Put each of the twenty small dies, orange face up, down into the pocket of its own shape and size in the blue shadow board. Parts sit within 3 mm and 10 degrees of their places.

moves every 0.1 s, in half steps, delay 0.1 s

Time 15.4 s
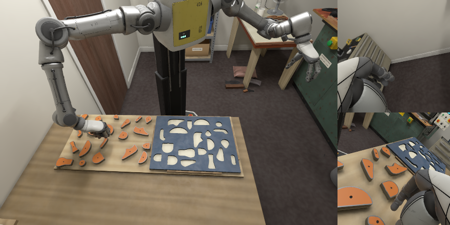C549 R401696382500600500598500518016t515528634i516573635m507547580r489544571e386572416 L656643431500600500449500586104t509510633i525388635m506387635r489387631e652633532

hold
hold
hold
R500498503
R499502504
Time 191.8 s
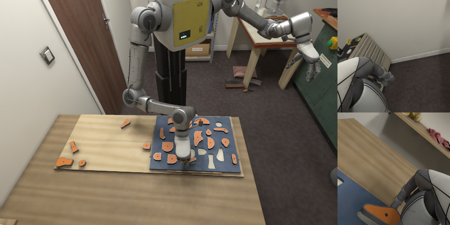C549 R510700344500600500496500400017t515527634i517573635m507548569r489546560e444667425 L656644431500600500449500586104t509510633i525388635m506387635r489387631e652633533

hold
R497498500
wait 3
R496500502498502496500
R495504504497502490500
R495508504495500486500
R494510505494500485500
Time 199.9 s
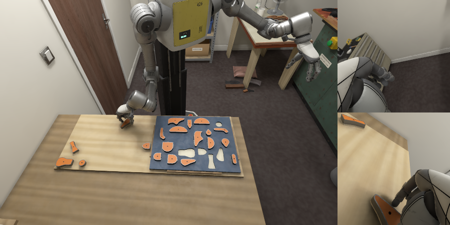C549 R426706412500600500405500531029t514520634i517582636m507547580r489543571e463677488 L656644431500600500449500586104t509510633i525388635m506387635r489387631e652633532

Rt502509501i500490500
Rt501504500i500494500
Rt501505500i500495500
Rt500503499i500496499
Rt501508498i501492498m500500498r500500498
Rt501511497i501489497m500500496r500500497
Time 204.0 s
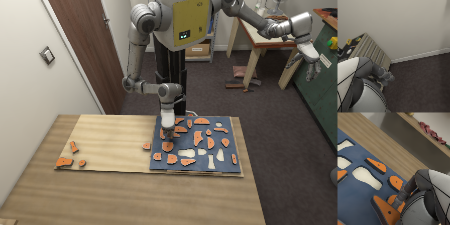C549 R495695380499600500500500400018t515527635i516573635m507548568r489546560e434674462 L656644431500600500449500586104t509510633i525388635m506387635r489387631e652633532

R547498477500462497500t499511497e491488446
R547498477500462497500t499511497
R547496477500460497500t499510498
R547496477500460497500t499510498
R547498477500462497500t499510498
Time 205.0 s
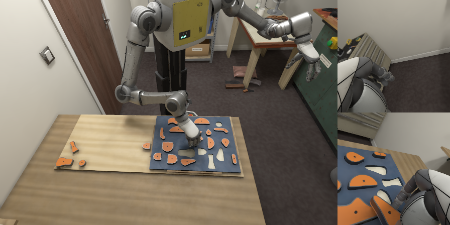C549 R522695368499600500566501425018t515527634i516573635m507548568r489546560e432666431 L656644431500600500449500586104t509510633i525388635m506387635r489387631e652633532

R548496476500460497500t498511498i502490498
R550496477500462497500t498511497
R547496477501462498500t498511497
R547496477501462498500t498510497
R548494476500462497500t498510498
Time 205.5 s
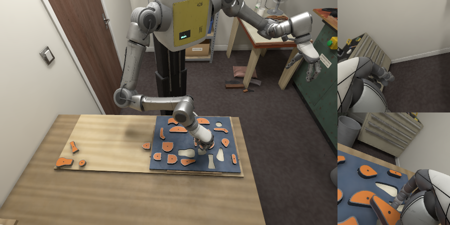C549 R535696362499600500588501453018t515527634i517573636m507548568r489546560e436658415 L656644431500600500449500586104t509510633i525388635m506387635r489387631e652633532

R550494477500462497500t498510498
R547496477501462498500t498510498
R546496479501462498500t498511498
R543500479500466497500t498511498
R535504484500472497500t498511498
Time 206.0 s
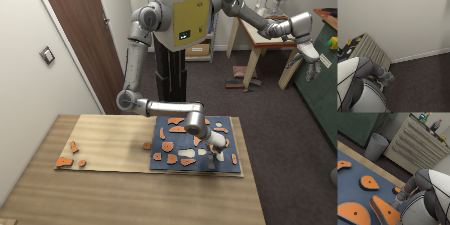C549 R548696356499600500599501487018t515527634i517573636m507548568r489546560e446649399 L656644431500600500449500586104t509510633i525388635m506387635r489387631e652633532

R527508488500478500500t498511497
R519512492500484500500t498511497
R510516497t498511497
R503512500498496499500t498510498
R498506499t498510498
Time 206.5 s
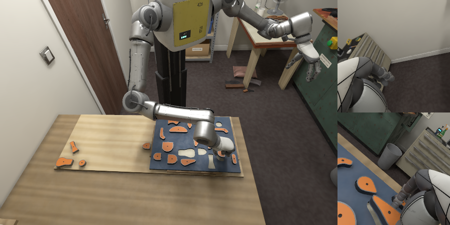C549 R555700353500600500600500505018t515527634i517573636m507548568r489546560e455646394 L656644431500600500449500586104t509510633i525388635m506387635r489387631e652633533

Rt498510498
Rt499511498
Rt499511498
Rt499511498
Rt499510498
R499496504t499510498
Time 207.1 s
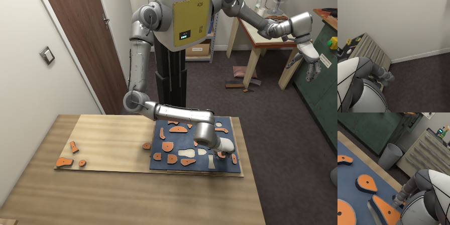C549 R555700352500600500600500506018t515527634i517573636m507548568r489546560e455646394 L656644431500600500449500586104t509510633i525388635m506387635r489387631e652633533

Rt499510498
R499496502t499511498
Rt499511498
Rt499511497
R497498500503500500500t499510497
R497502500507502498500t499510497
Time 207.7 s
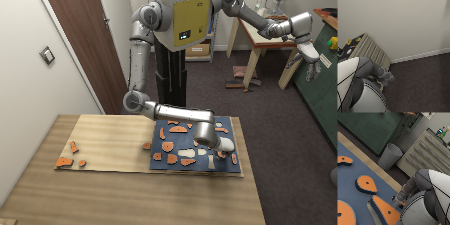C549 R555700352500600500600500506018t515527634i517573636m507548568r489546560e455646394 L656644431500600500449500586104t509510633i525388635m506387635r489387631e652633533

R497506498508504496500t499510498
R497510498511506496500t499510498
R497510498511504496500t499510498
R497510500t499511498
R499508502t499511498
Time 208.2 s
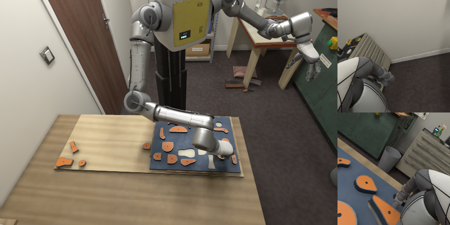C549 R555702352503600508600496503018t515526634i517573636m507548568r489546560e456646394 L656644431500600500449500586104t509510633i525388635m506387635r489387631e652633533

R499506502t499511498
Rt499510498
Rt499511498
R499500502t499511498
Rt499511498
Rt499505499i500495499
Rt500500499i500501500
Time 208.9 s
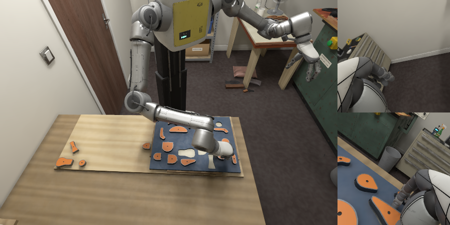C549 R555704352503600508600496503018t515526634i517573636m507548568r489546560e457646394 L656644431500600500449500586104t509510633i525388635m506387635r489387631e652633533

Rt500499500
Ri500501500
Rt500499500i500501500
Rt500499500
Rt499495500i500505500m500500501
Rt499495500m500499506r500498505
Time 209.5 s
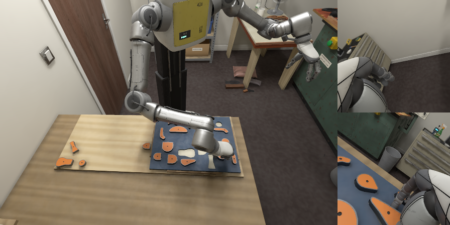C549 R555704352503600508600496503022t514524634i517576636m507548568r489546560e457646394 L656644431500600500449500586104t509510633i525388635m506387635r489387631e652633533

Rt499494500r500499506
Ri499502500m500500506r500499506
R496496502m499500506r500499506
R496488502m499500506r500499505
R497476500t500501500
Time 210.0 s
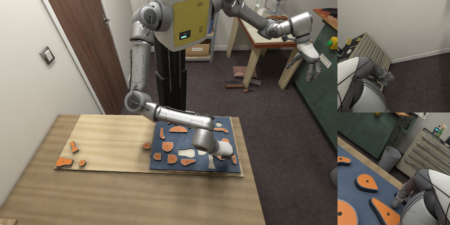C549 R555703352503600508600497503029t513519634i516580636m507547577r489544569e456646394 L656644431500600500449500586104t509510633i525388635m506387635r489387631e652633533

R499466502t500503500m500500502
R493464502t500499500i500504500m500500501
R478468503500504500500t499494500i500507500
R455474507500506500500t498490500i500510500
R431480509500510500500t498489500i500511500
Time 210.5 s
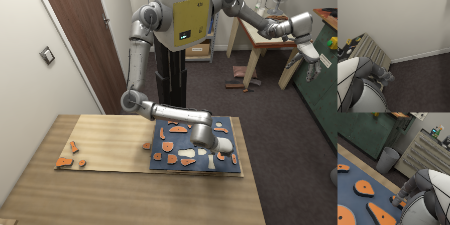C549 R552695352503600508600496501034t513517634i516586636m506547580r489544571e453644393 L657644431500600500449500586104t509510633i525388635m506387635r489387631e652633533

R411486509500514500500t498489500i500511500
R397492511500514500500t498489500i500511500
R389496512500516500500
R386498512499516502500
R386500512499516502500
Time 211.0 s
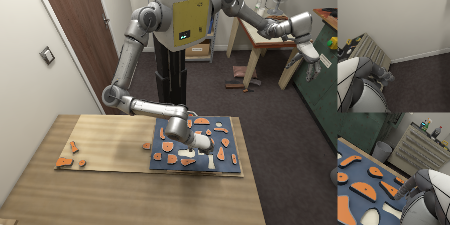C549 R524693355504600506599497486057t510501634i516601636m506547580r489544571e424642403 L656644431500600500449500586104t509510633i525388635m506387635r489387631e652633533

R388500513499516502500
R388500513502516501500
R388500513502516501500e422472554
R388502513499516502500
R388502513499516502500
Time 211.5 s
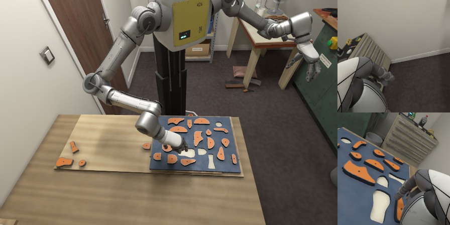C549 R497693358505600505596497473058t510500634i516602636m506547580r489544571e405636415 L656644431500600500449500586104t509510633i525388635m506387635r489387631e652633532

R388500513499516502500
R389500512500516503500
R389500512500518503500
R389500512499518502500
R388500513499516502500e457458558
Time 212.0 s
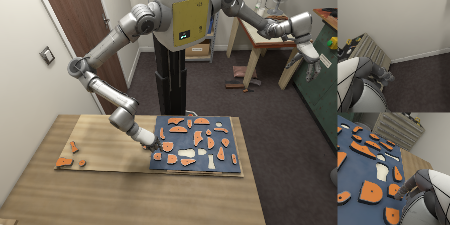C549 R467693361504600503591498458058t510500634i516602636m506547580r489544571e387624431 L656644431500600500449500586104t509510633i525388635m506387635r489387631e652633532

R388498513500516503500
R389498515500516503500
R390500513500516503500
R389500512499516502500
R388500513499516502500
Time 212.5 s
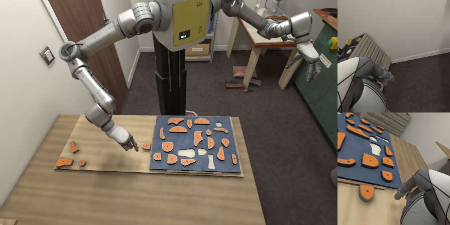C549 R437693364503600502584498445058t510500634i516602636m506547580r489544571e377612446 L656644431500600500449500586104t509510633i525388635m506387635r489387631e652633532

R389500515500516503500
R389500515500518503500
R388498513500518503500
R389498512500516503500
R390500513500516503500
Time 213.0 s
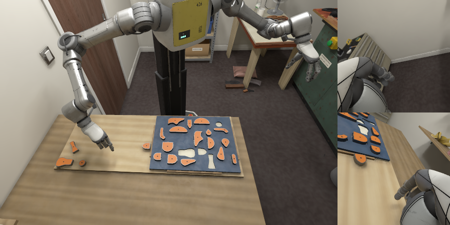C549 R406693367503600501574499433058t510500634i516602636m506547580r489544571e373606459 L656643431500600500449500586104t509510633i525388635m506387635r489387631e652633532

R390500513500516503500
R389498512500516503500
R389498512499516504500
R395500514499516504500
R403500513500516503500e502504501
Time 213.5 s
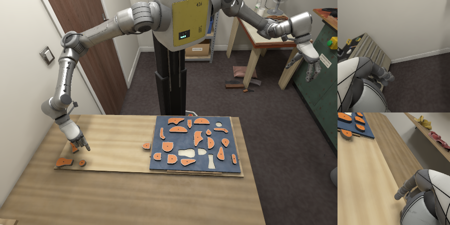C549 R377693370501600500563500422058t510500634i516602636m506547580r489544571e373608466 L656644431500600500449500586104t509510633i525388635m506387635r489387631e652633532

R418502509499514502500e502504494
R437506508499510502500
R457510508500506503500
R474510505500504503500
R486508505
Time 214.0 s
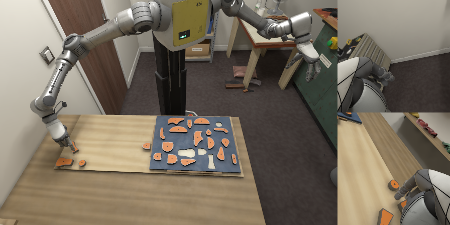C549 R359695372501600500555500417058t510500634i516602636m506547580r489544571e374611465 L656643431500600500449500586104t509510633i525388635m506387635r489387631e652633532

hold
hold
hold
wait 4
R503512502
R503530502
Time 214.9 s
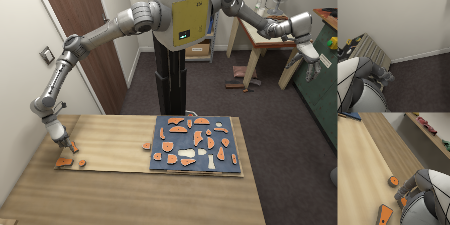C549 R358696372500600500555500416058t510500634i516602636m506547580r489544571e374612465 L656644431500600500449500586104t509510633i525388635m506387635r489387631e652633532

R502536504
R500534503
R500526503
R502516504
hold
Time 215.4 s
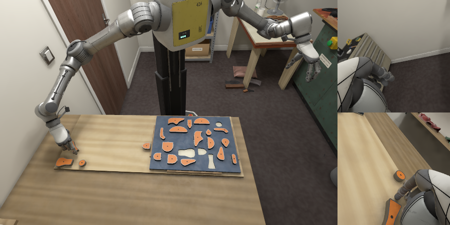C549 R358705372500600500555500416058t510500634i516602636m506547580r489544571e376618462 L656643431500600500449500586104t509510633i525388635m506387635r489387631e652633532

hold
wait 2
Rt501504500i500496500
Rt501507500i500493500
Rt502510500i500490500
Rt500503500i500498500
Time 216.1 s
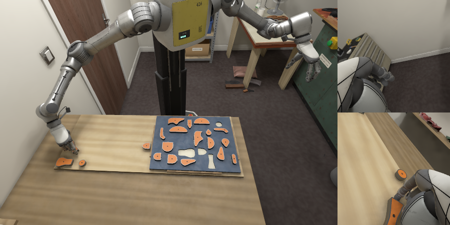C549 R358706373500600500555500416053t511504634i516598636m506547580r489544571e377619462 L656644431500600500449500586104t509510633i525388635m506387635r489387631e652633532

Rt500506500i501495500m500500497r500500498
Rt500507500i501493500r500500497
R502490501t500507500m500500496r500500497
R502482501t500510500i500491500m500500497r500500497
R500468503t500510500i500491500m501500497r500500497
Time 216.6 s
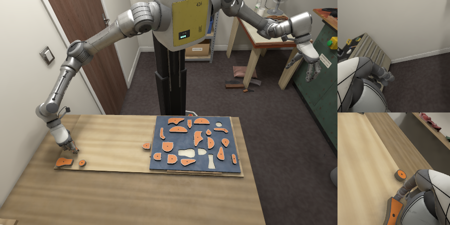C549 R358705372500600500555500416048t511507634i517594636m506547576r489544568e376618462 L656643431500600500449500586104t509510633i525388635m506387635r489387631e652633532

R502460504t500510500m501500497r500500497
R514462501500502500500t500510500m500500497r500501497e487468510
R531470498500504500500e488468513
R554476495500506500500t500510500m500500497r500501497e488466513
R574480491500508500500
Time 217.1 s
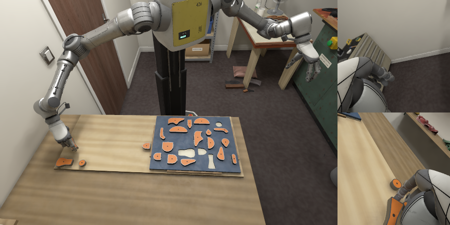C549 R363697372499600500553501415047t511507634i517594636m507547572r489545564e374611466 L656644431500600500449500586104t509510633i525388635m506387635r489387631e652633532

R594488491500510500500t500510500m500500497r500501497
R607492487498512499500
R614496488498512499500t500510500m500501498r500501499
R616498489498510499500e504518501
R616498489498510499500
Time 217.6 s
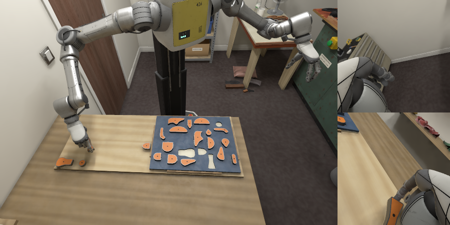C549 R389695368499600501545502411048t511507634i517594636m507548568r489546560e371601465 L656644431500600500449500586104t509510633i525388635m506387635r489387631e652633532

R614496488497512498500
R614496485497514498500
R611498485498514499500
R611496485498512499500
R611496485498510499500
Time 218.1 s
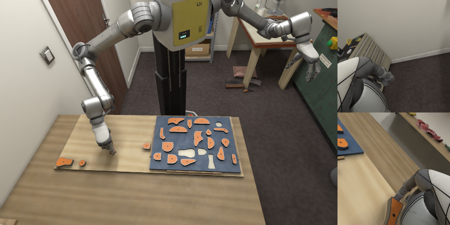C549 R419695364500600500534500406048t511507634i517594636m507548568r489546561e379624468 L656643431500600500449500586104t509510633i525388635m506387635r489387631e652633532

R612498487500510500500
R612498487500512500500
R612498487500512500500
R611498488500512500500
R610498487500512500500
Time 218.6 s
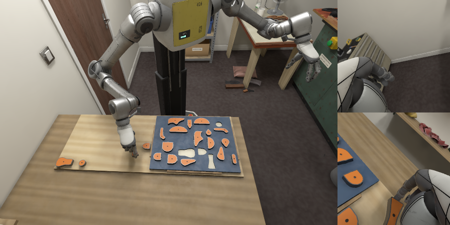C549 R450695359500600500523500403048t511507634i517594636m507548568r489546561e394646459 L656644431500600500449500586104t509510633i525388635m506387635r489387631e652633532

R611496485500510500500
R612498487500510500500
R611498488500512500500
R610498487500512500500
R611498485500512500500
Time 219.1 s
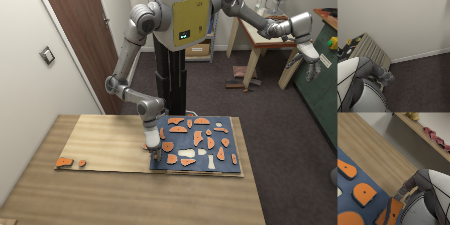C549 R480695355500600500512500401048t511507634i517594636m507548568r489546561e416662446 L656644431500600500449500586104t509510633i525388635m506387635r489387631e652633532

R612498487500510500500
R611496488498510499500
R610496487498512499500
R610498487500512500500
R611498485500512500500e605504456
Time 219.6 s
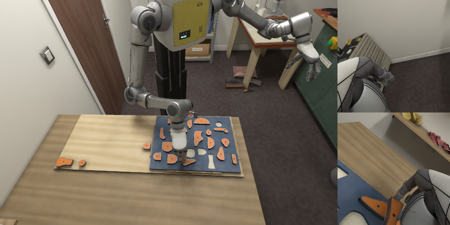C549 R513695350500600501500501400048t511507634i517594636m507548568r489546561e450671432 L656644431500600500449500586104t509510633i525388635m506387635r489387631e652633532

R608498486498512499500e603496459
R600500487498510499500e597492467
R588504489500508500500e586490475
R570508493500508500500e570490480
R552512494498506499500e550490487
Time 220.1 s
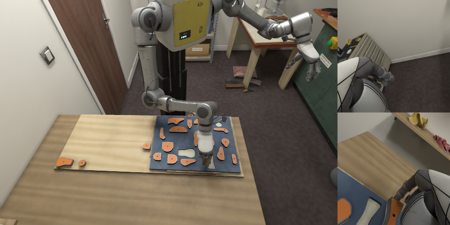C549 R537696347500600501491501400048t511507634i517594636m507548568r489546561e470670425 L657644431500600500449500586104t509510633i525388635m506387635r489387631e652633532

R532516497498504499500e526492489
R516516499e510492487
R504510498e502496491
Re501498496
hold
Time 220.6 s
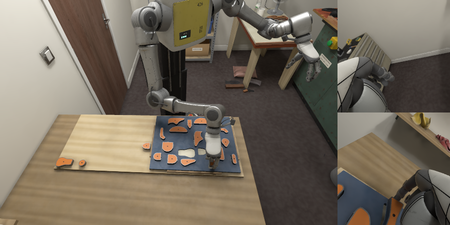C549 R544700346500600500488500401048t511507634i517594636m507548568r489546561e476668422 L656644431500600500449500586104t509510633i525388635m506387635r489387631e652633533

hold
hold
R496498502
R494500501
hold
R496498499
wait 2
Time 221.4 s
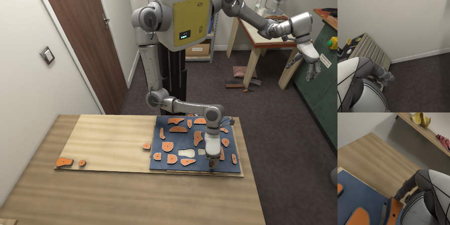C549 R543700346500600500488500401048t511507634i517594636m507548568r489546561e476668422 L657644431500600500449500586104t509510633i525388635m506387635r489387631e652633533

hold
R498502503502500501500
R496508505502502504500
R498510503
R499508502502500501500
R497510500
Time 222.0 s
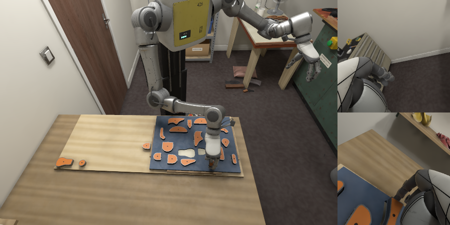C549 R543702346498600501488501401048t511507634i517594636m507548568r489546561e477668422 L657644431500600500449500586104t509510633i525388635m506387635r489387631e652633533

R496510502
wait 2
R497498500
hold
Rt501508500i500492500
Rt500503500i500497500
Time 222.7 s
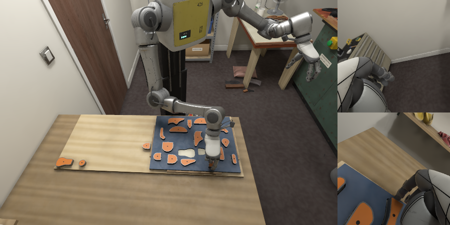C549 R543704346498600502488502401048t511507634i516594636m507548568r489546561e477669423 L657644431500600500449500586104t509510633i525388635m506387635r489387631e652633533

Rt500499500i500501500
hold
Rt500499500i500501500
Rt500499500i500501500
Rt499497500i500503500
hold
Rm500499503r500499503
Ri500501500m500499506r500499506
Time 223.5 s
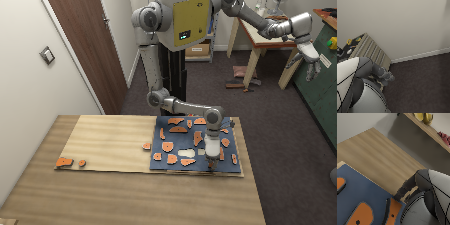C549 R543704346498600502488502401053t511504634i516598636m507548568r489546561e477669423 L657644431500600500449500586104t509510633i525388635m506387635r489387631e652633533

Rm500500506r500497507
R497492500t500499500m500500507r500498507
R497484500m500500506
R497472500m500499505r500500503
R496466502t500498500i500502500
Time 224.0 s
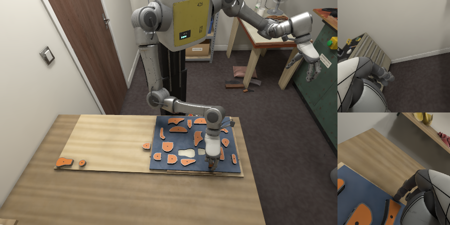C549 R543702346498600502488501401055t511502634i516599636m507547577r489543570e477668422 L657644431500600500449500586104t509510633i525388635m506387635r489387631e652633532

R486466502500502500500t499495500i500506500r500500501
R469472502500506500500t499494500i500506500m500500501
R444478501500512500500
R422482501500518500500e461506506
R402488501500524500500e450508510
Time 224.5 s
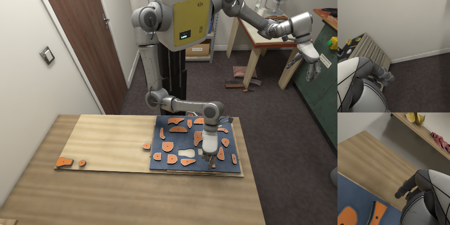C549 R537695346498600502483501401063t510496634i516606636m507547580r489543571e474669423 L657644431500600500449500586104t509510633i525388635m506387635r489387631e652633532

R387494501500526500500
R382498501499526502500
R383498503499526502500
R383498503500528500500
R382500501502528501500e447500521
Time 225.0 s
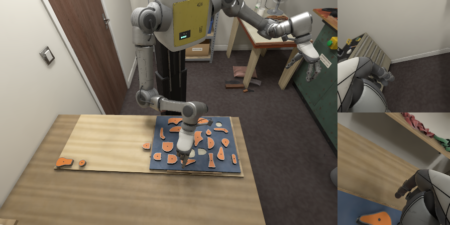C549 R509693347499600501462501408064t510496634i516606636m507547580r489543571e460672429 L656644431500600500449500586104t509510633i525388635m506387635r489387631e652633532

R382500501500528503500e447498518
R382500501499528502500e451498519
R386500502500526500500e454498521
R384498501500526500500e456496519
R383498503499528502500e457494518
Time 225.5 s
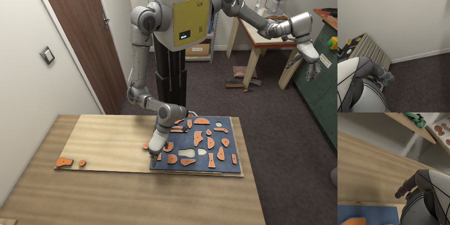C549 R478693347500600501440501420064t510496634i516606636m507547580r489543571e445672435 L656644431500600500449500586104t509510633i525388635m506387635r489387631e652633532

R385500504499528502500
R386500502499526502500
R383498503499526502500
R383498503500526503500e461488508
R385500504502526501500e462486504
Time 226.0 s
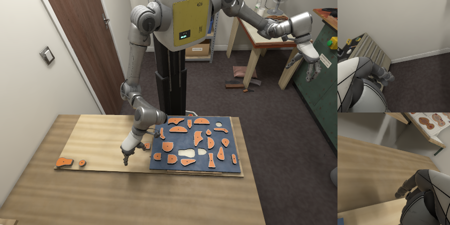C549 R447693348500600501422501438064t510496634i516606636m507547580r489543571e434670441 L656644431500600500449500586104t509510633i525388635m506387635r489387631e652633532

R385500504500528500500e465486504
R386498502499528502500
R385498504499526502500
R385498504499526502500
R385498504499528502500
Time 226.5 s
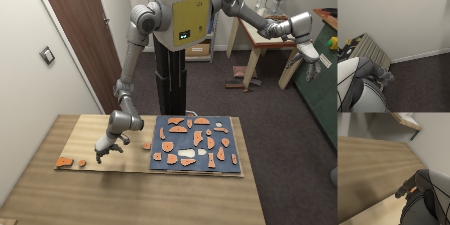C549 R416693348501600501409501459064t510496634i516606636m507547580r489543571e425666443 L656644431500600500449500586104t509510633i525388635m506387635r489387631e652633532

R386496502499528502500e468478486
R386498502499526502500
R386498502499526502500
R385498504499526502500
R388498503499526504500
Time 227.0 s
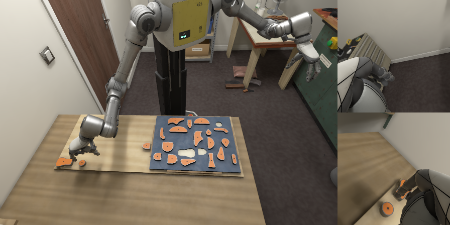C549 R385693349501600500402502483064t510496634i516606636m507547580r489543571e417661440 L656644431500600500449500586104t509510633i525388635m506387635r489387631e652633532

R393500503499526504500e472468471
R406500502499522502500
R423502503499518502500
R442506504499514502500
R463508502499508502500
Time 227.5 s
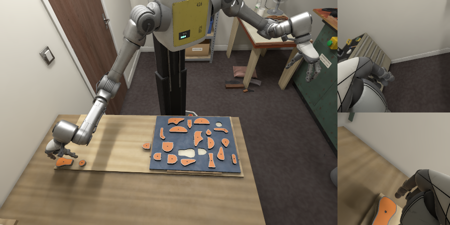C549 R359694349501600500400501504064t510496634i516606636m507547580r489543571e410653432 L656643431500600500449500586104t509510633i525388635m506387635r489387631e652633532

R480510503500504503500
R492504501
hold
R502498501499500502500
R500498503
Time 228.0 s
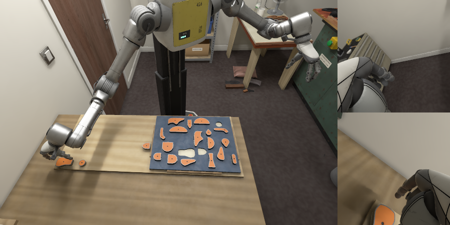C549 R353696349500600500400500509064t510496634i516606636m507547580r489543571e410651430 L656644431500600500449500586104t509510633i525388635m506387635r489387631e652633532

hold
hold
R502496504
R505496504
hold
hold
